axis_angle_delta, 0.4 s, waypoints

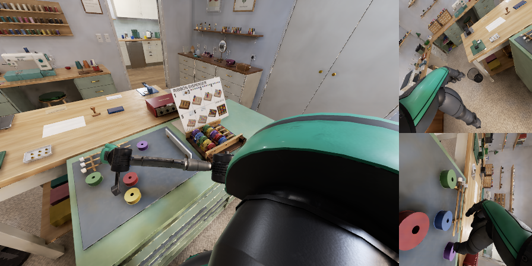R 610 -136 88, 48 -52 -70, 75 66 3, 46, tips 15 5 125, 15 89 126, 6 43 74, -10 40 66, -22 39 60. L 397 451 455, 0 0 -100, -100 0 0, 96, tips 15 12 123, 21 -106 124, 4 -106 125, -13 -107 122, -28 -104 102. Base. Head -48 37. Camera 102 -64 562, 50 -59 -63, -74 -67 4

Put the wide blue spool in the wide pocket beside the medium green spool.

right position: 0.6 1.1 -0.1; rotation: -0.35 0.29 0.89 3.7; gripper: 4.7; thumb: 0.0 0.0 0.0; index: 0.0 0.1 0.0; middle: 0.0 0.0 -0.1; ring: 0.0 0.0 0.0; little: 0.0 0.0 0.0
left position: -0.1 -0.1 0.1; rotation: -0.02 0.93 0.35 0.3
base: 0.0 0.0 0.0
